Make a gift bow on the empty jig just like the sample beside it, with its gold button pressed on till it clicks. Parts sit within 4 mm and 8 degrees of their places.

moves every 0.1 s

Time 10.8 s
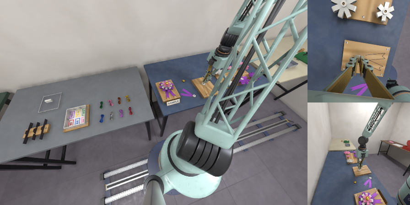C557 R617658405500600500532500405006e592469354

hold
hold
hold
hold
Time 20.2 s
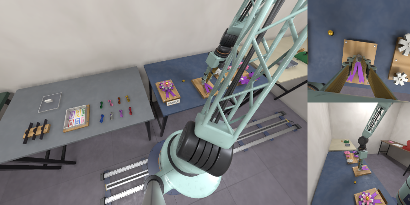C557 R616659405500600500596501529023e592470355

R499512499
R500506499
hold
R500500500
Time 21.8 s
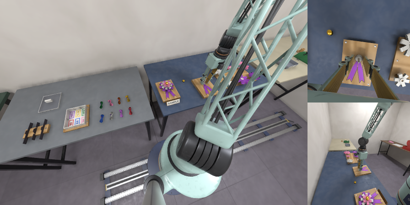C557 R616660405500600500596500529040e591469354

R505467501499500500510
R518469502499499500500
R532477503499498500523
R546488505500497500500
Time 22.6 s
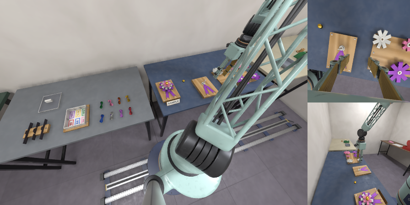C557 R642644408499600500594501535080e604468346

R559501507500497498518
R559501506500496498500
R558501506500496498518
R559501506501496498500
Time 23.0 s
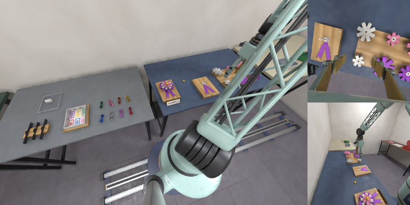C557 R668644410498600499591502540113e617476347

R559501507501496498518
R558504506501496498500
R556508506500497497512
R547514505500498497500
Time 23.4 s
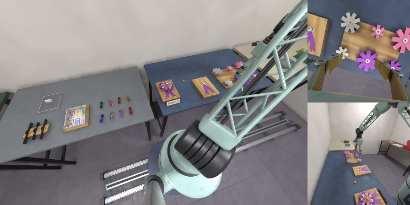C557 R692646413498600499589502545138e630486348

R535519504501498497500
R520520502
R509517501
R501510501501500498500
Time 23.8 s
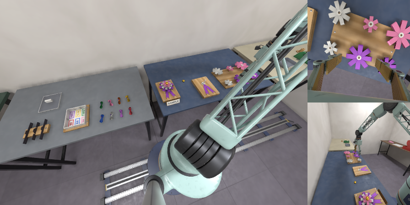C557 R702652414499600499588502547138e637493351

hold
hold
hold
R500509500
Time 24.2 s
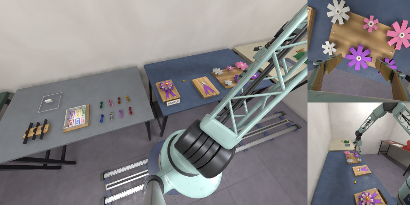C557 R702654414500600500588500547138e637493351

R501517500
R501521500
R501515500
R500508500
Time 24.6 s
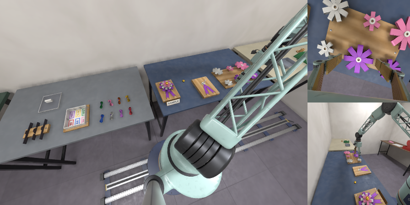C557 R702660414500600500588500547138e639497353

hold
hold
R500499500500500500481
hold
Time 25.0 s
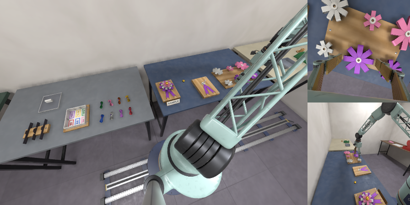C557 R702661414500600500588500547138e639497353

R500500500
hold
hold
hold
R500490500500500500496
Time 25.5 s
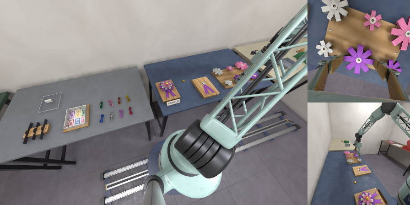C557 R702661414500600500588500547121e639497353

R499480500
R494470499
R486471499
R470475497499502500500
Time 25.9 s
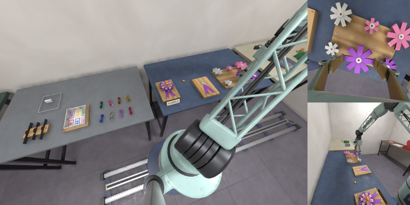C557 R698650414501600501588499547121e635490350

R455483495499503500500
R445491494499504501500
R441496494499504501500
R441499494499503502500
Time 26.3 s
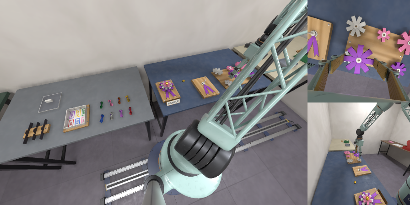C557 R676646411502600500591498542121e621479348

R440500493499503502500
R441500494499504502500
R441501494499504502500
R441500494499504503500
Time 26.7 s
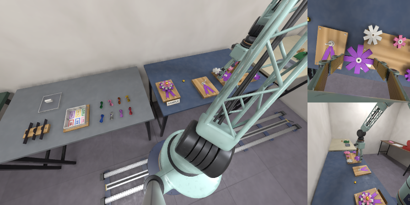C557 R652646409502600500593498537121e608471347

R441500494500504503500
R440500494500504502500
R442500494499503502500
R446501494499503502500
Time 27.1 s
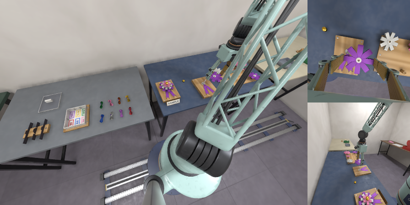C557 R628646406502600500595498532121e595465347

R454505495499503503500
R468509496
R482513499500501502500
R492514500
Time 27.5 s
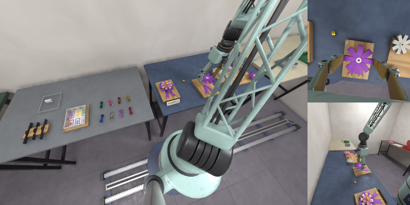C557 R616650405501600500596499529121e588464349

R498512500
R501507500500500501500
hold
hold
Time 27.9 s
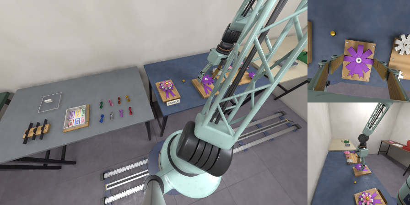C557 R616652405500600500596500529121e590466351

hold
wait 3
R499501500
R499502500
R499504500
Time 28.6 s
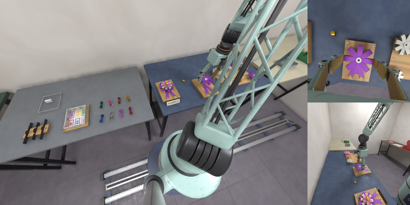C557 R616653405500600500596500529121e590466351

R500505500
R500504500
hold
hold
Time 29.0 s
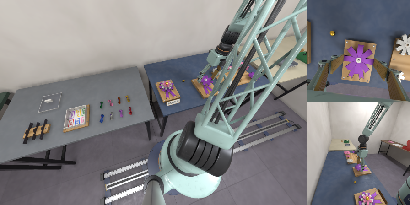C557 R616654405500600500596500529121e590467352

R500509500
R500517500
R500521500
R500515499
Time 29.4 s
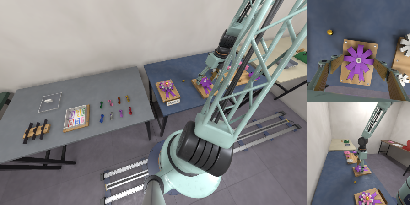C557 R616660405500600499596500529121e592471356

R500509500
hold
hold
hold
R500500500500500500517
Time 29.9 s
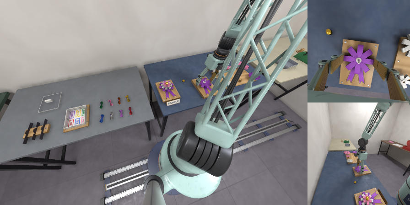C557 R616662405500600500596500529121e593472357

R500500500
hold
hold
hold
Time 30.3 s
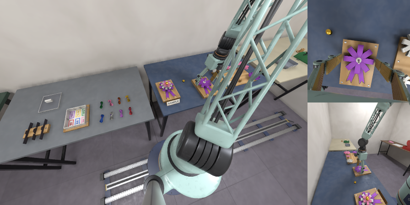C557 R616662405500600500596500529138e593472357

hold
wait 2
R500491500
R500481500
R502471502
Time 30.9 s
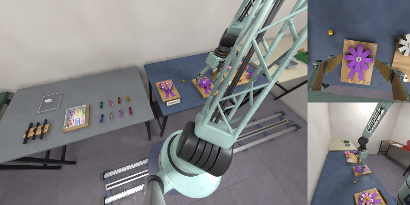C557 R616657405500600500596500529138e591470355

R506470506500501500494
R517473515500503500500
R529480525499504500487
R538490533499505500500
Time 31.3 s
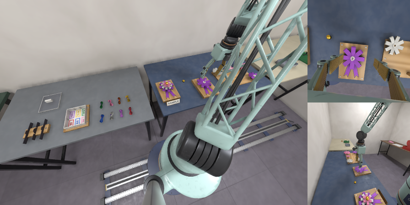C557 R622647410500600500597500526126e591466350

R542497536500506500493
R544500538500507500500
R545501539501506499494
R544502538501506499500
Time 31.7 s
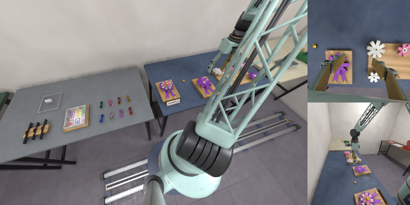C557 R642646427499600499599501517113e600475357

R542504535502506499496
R537508532502506498500
R530511526502504498500
R519513517501503498500
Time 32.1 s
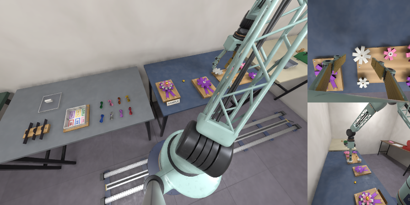C557 R654648438498600499599502510108e609485364

R510513509
R503508503
hold
hold
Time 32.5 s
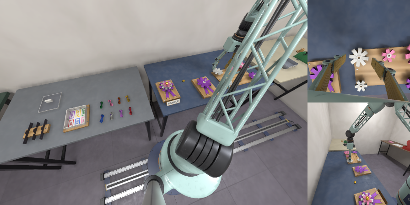C557 R657652440499600499600501509108e611488367

hold
R501510501
R501518501
R501522501
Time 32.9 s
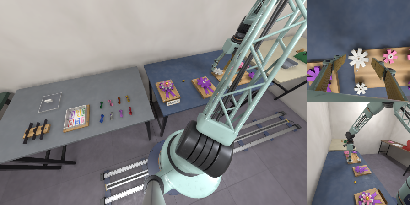C557 R657657441500600499600500509108e612490368

R500516500
R500509500
hold
hold
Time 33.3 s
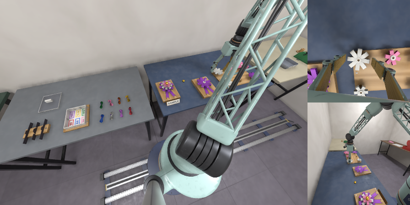C557 R657660441500600499600500509108e613493370

R500499500501500500480
hold
hold
hold
